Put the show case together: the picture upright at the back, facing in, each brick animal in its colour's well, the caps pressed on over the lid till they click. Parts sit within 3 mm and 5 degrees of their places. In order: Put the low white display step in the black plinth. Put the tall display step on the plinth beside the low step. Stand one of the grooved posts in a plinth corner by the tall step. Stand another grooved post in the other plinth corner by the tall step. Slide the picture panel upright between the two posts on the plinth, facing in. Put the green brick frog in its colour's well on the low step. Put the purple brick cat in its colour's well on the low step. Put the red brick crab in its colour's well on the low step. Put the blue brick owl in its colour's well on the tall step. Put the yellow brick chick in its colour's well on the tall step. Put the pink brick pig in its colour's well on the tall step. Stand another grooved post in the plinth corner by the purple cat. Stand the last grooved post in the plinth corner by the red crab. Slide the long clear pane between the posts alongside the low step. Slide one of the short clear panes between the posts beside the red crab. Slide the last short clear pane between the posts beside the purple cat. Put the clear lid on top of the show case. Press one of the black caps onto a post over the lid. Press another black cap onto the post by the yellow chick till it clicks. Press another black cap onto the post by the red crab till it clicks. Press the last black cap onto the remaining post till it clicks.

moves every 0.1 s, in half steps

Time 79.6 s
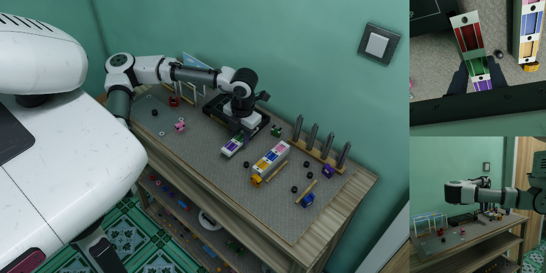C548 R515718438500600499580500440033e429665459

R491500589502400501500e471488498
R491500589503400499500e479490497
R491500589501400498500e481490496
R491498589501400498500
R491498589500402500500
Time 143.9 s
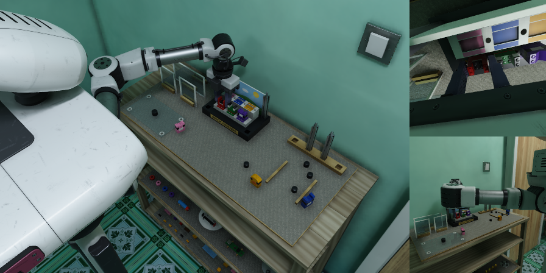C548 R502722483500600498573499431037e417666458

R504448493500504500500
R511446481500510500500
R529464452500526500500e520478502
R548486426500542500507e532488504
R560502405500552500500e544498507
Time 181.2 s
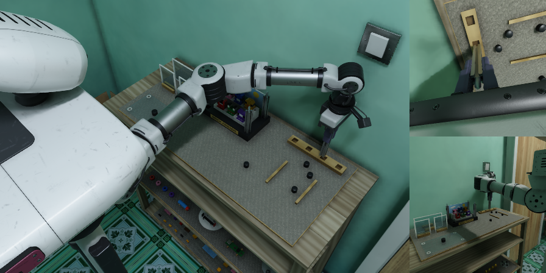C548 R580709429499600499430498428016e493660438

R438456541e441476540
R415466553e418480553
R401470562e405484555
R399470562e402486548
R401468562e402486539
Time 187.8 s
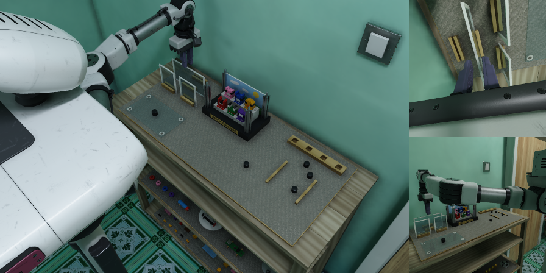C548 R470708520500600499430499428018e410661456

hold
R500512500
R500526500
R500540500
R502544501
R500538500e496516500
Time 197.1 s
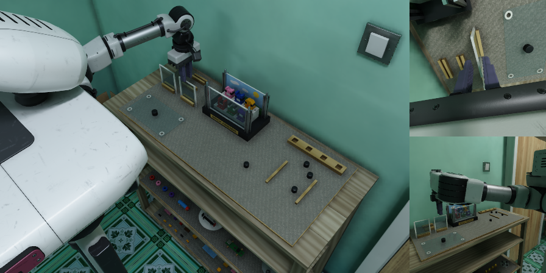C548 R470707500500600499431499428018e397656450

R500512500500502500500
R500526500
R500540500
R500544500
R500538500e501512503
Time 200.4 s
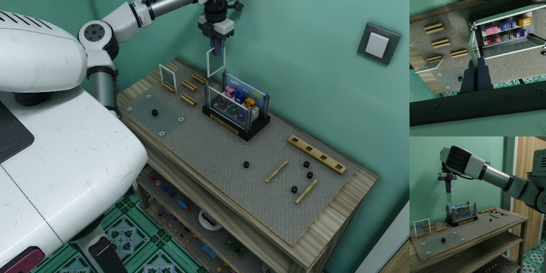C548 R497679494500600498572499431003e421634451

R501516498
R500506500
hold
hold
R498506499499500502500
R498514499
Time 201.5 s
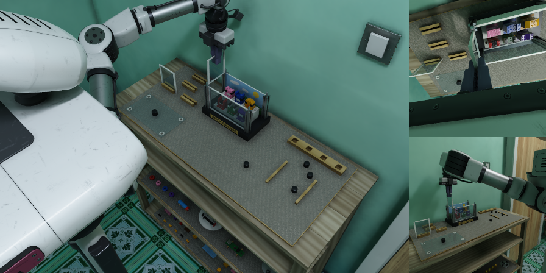C548 R497686494499600499573500431003e420637452

R500518500
R500510500
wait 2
R500500500
R500502500
R500516500
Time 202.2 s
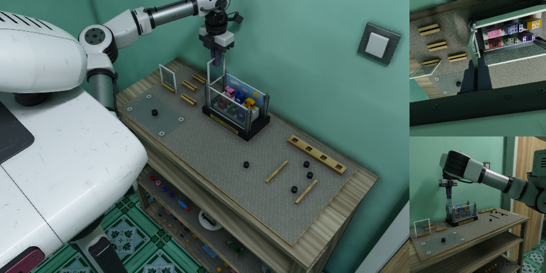C548 R497689494499600499573500431003e419638452

R500532500
R500548500
R499554502e494520506
R499558502e494522506
R500558500e494524506
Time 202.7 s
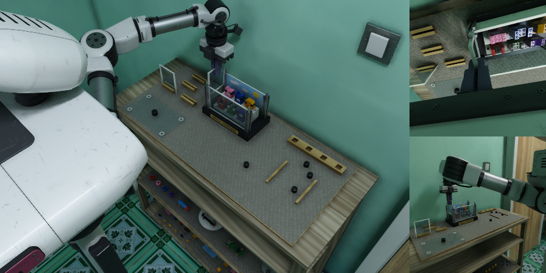C548 R497701494499600498573500431003e418643454

R500554500e494524506
R500548500e494524506
R500534500e495518504
R500522500e499508502
hold
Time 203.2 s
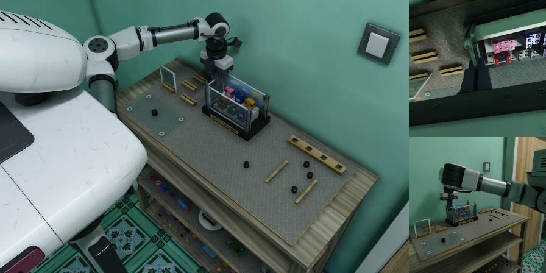C548 R497711494499600498573499431003e417648455

R500502500
hold
hold
R500502500500500500510
hold
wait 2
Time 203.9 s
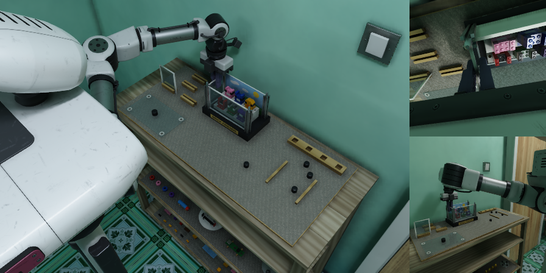C548 R497712494499600499573499432013e417648455

hold
hold
R500498500
hold
hold
hold
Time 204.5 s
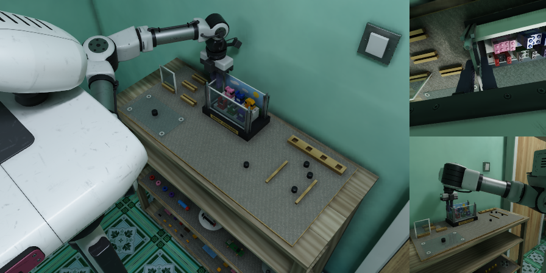C548 R497712494499600499573500431013e417648455

R500484500
R500464500
R496444503500496500500
R487438507500488500500
R464456519500466500500e482472488
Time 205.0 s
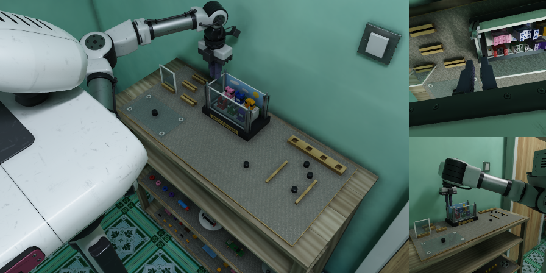C548 R495700495499600499577500436013e417644454

R440482533500442500500e468478484
R417502545500422500500e454490484
R405510550500410500505
R399512553501404498500e443516487
R398512555501402498500
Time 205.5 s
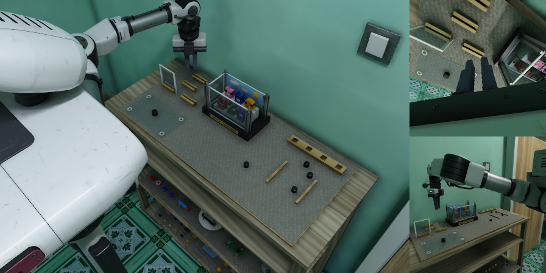C548 R473701507501600499600499506013e406642450

R398512555500404500500
R404510552500408500500
R418514544500420500500e476500489
R435518535500436500500
R463522521502462501500
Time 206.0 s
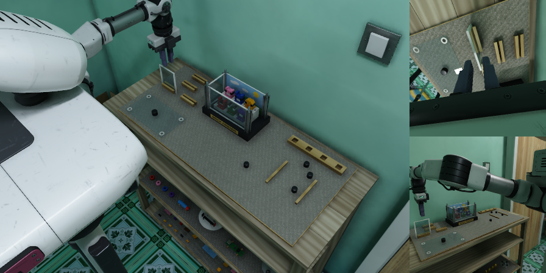C548 R452705519501600499571500570018e398644447

R484524507
R497516501500498500500
hold
hold
hold
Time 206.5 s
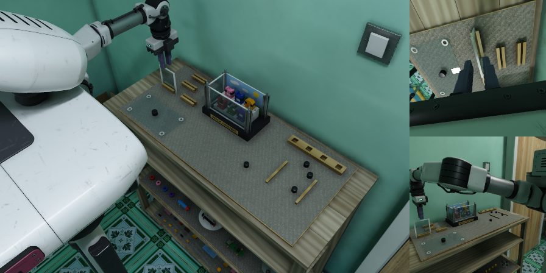C548 R451708519501600499569500572018e397646447

R500512500502500501500
R500526500
R500540500
R500546500
R500538500e499510502
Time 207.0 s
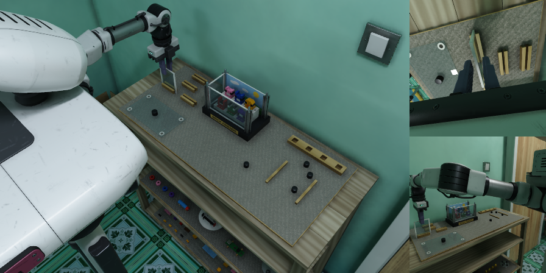C548 R451715519501600500569500572018e396650448

R500526500e501506503
R500512500
hold
hold
R500500500500500500482
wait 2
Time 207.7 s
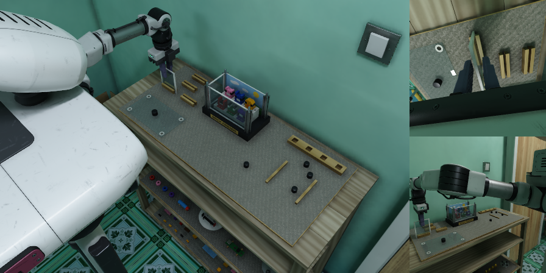C548 R451719519501600500569500572018e396651448

hold
hold
hold
hold
hold
R500482500
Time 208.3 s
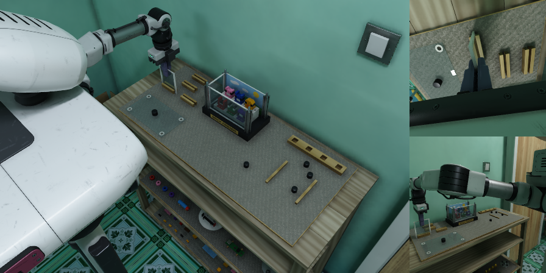C548 R451719519501600500569500572003e396651448

R503464499
R507446495500504500500
R518438487500510500500
R541428472500522500500e513460493
R561424456500534500500e521456496
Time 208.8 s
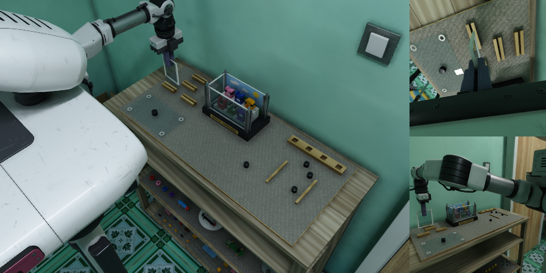C548 R455705516501600500575500566003e397644447

R575422448500540500500e522468498
R576422446498542499500e524488506
R575422448497542501500
R575422448499542502500
R579426445500544500500
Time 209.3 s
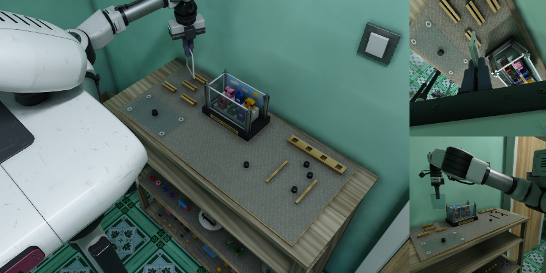C548 R476682502500600499595500531003e405638448

R582436440500546500500e544472504
R588462437498550499500e549480507
R595484432500552500500e553492511
R600498432498554499500e558500514
R601500430500556500500
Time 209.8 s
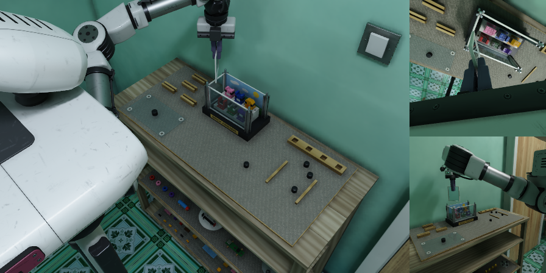C548 R500675485500600499599500484003e418634450

R599500429500556500500
R599500429500554500500e571508512
R595502432498554499500e576504508
R591502436498552499500e576504504
R576508446498542499500e564508501
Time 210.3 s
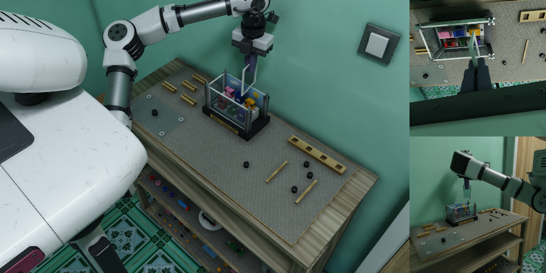C548 R525675467500600498580499440003e437635452

R557516459500532500500
R532522476501518498500
R512524491
hold
R499506502500500500500
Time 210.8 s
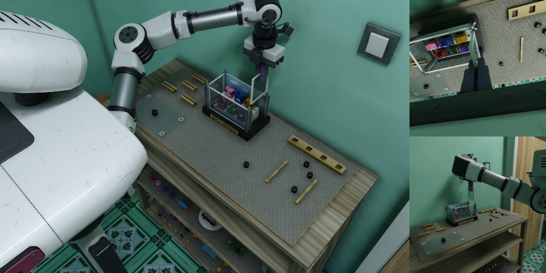C548 R531680463500600498573499431003e443638453

R500500500
hold
R500500500
R499506502
R501514503502500501500
R501518503
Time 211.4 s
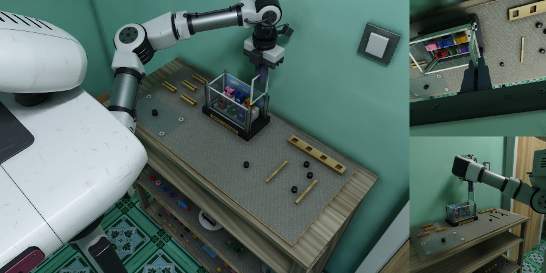C548 R531681463500600499573499431003e443639453

R500518500
R500520500
R500522500
R500522500
R500520500
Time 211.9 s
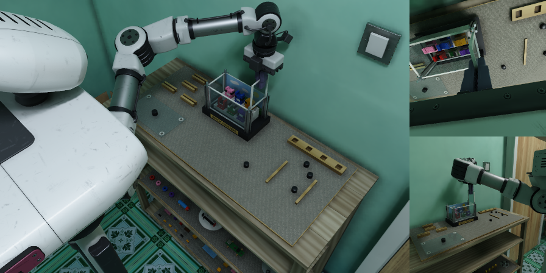C548 R531686463500600499573500431003e443641455

R500512500
hold
hold
R500516500e497500501
R500534500e496508503
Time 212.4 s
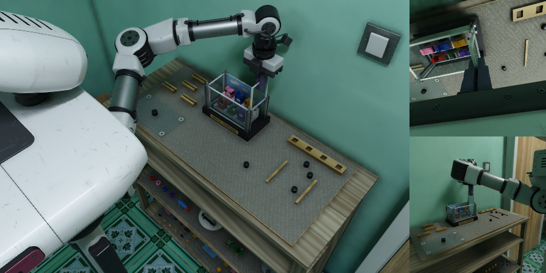C548 R531690463500600499573500431003e443642455

R499548502e494520506
R500554500e495528509
R500558500e495528509
R500558500e498526508
R500554500e499524506
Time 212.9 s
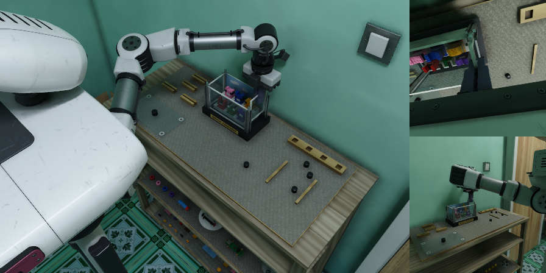C548 R531704463500600499573500431003e442649457

R500548500e502522505
R500534500e498516503
R500520500
R500508500
hold
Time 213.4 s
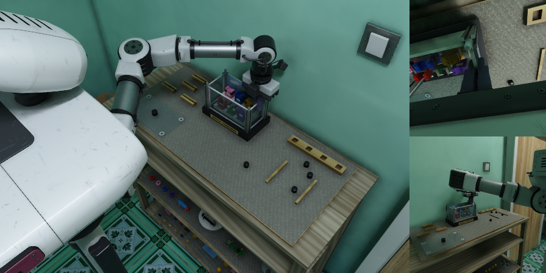C548 R531711463500600499573500431003e442652458

R500502500
hold
R500502500500500500510
hold
hold
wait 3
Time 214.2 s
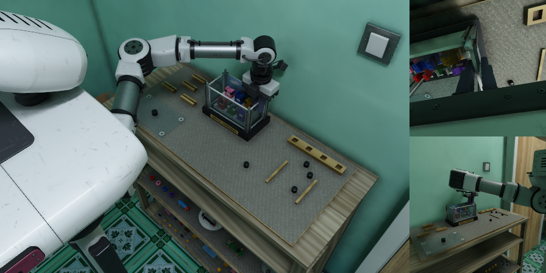C548 R531712463500600499573500431013e442652458

R500482500
R499462502
R495442502
R482438504e486466492
R453454510e456472493
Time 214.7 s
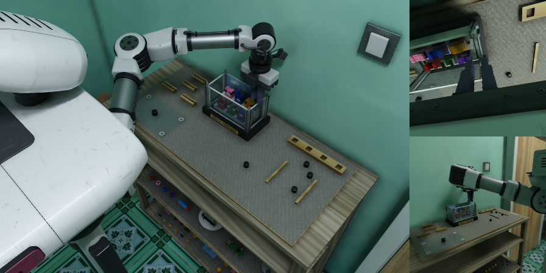C548 R528700464500600500573500431013e440648457

R421480518500500500521e424488496
R395496524e402500495
R384502527e391504490
R380508527e391508482
R381512525e392512476
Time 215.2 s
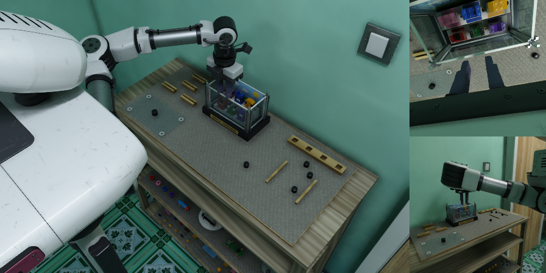C548 R500700470500600500573500431033e415647454

R382526526e397520472
R387538526497500501500e403526469
R387546526e406530463
R388546524e409530458
R388546524e418526454
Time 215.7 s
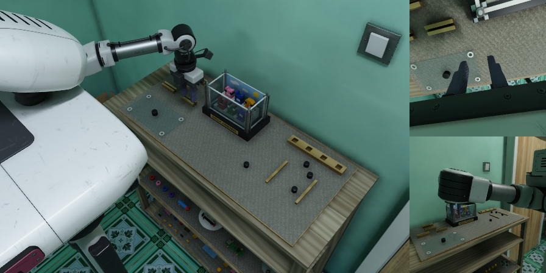C548 R474709476501600499573499431034e389654445

R390548525e422530452
R390548525500502500500e426528447
R392546525
R403544521
R425542515
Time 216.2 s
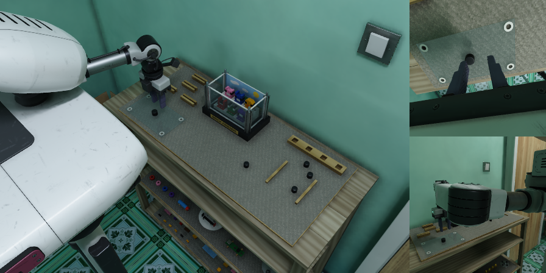C548 R444722482501600499572498431034e371661432

R456536510
R482530504
R496516503
hold
hold
hold
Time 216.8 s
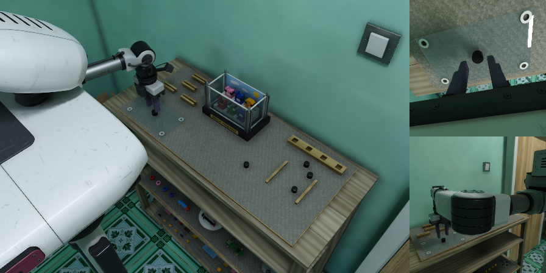C548 R440727483501600499572498431034e368665429

R500518500499500502500
R502534501e503506504
R502538501e503510504
R500530500
R500518500
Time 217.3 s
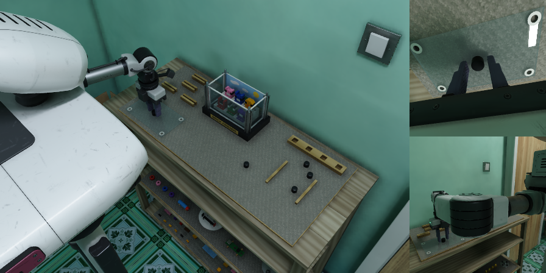C548 R440733483500600498572498431034e369667430

hold
hold
R498498499500500500466
hold
R500500500
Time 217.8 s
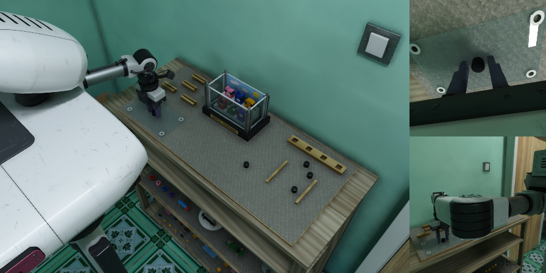C548 R440734483501600498572499431034e368668430

hold
hold
hold
hold
hold
R502482501
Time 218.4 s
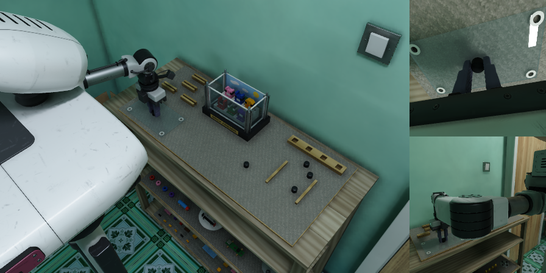C548 R440734483500600498572499431021e369668430

R507462499
R523438499
R541420496e523458520
R558408496e536450529
R566400496e542444531
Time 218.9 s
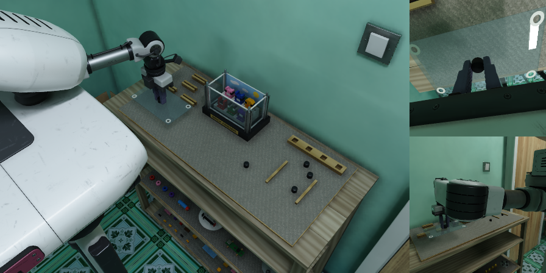C548 R450715483500600498572499431021e373660434

R571398496e550446533
R572400494e555450533
R579408494e562448532
R586422493
R602450493500498500500
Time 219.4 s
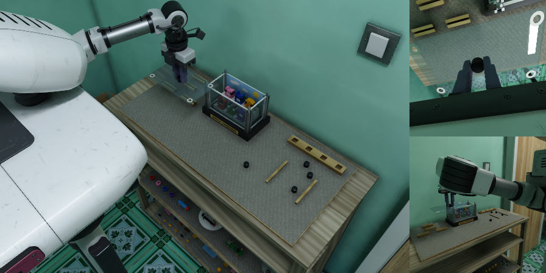C548 R470692481500600498572499431021e388646442

R614480493
R621496492e596490542
R621502492e601490536
R619500491e604492531
R614502493e601498524
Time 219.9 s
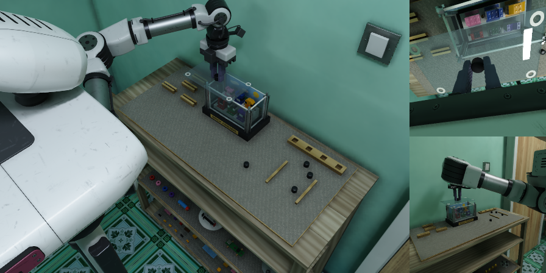C548 R501691479499600498573499431021e414643453

R595508494e584502517
R571518496
R540522497
R516524500
R503516499
